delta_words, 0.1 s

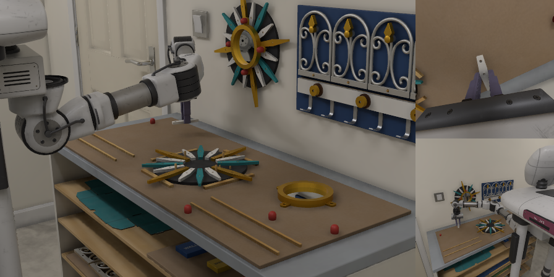R -82 509 1914, 1 100 0, -28 0 96, 18. Base. Camera 569, -1 29 96, 100 3 0

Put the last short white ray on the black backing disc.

R right 19 up 14 near 50 cw 5 close 18 B500500500
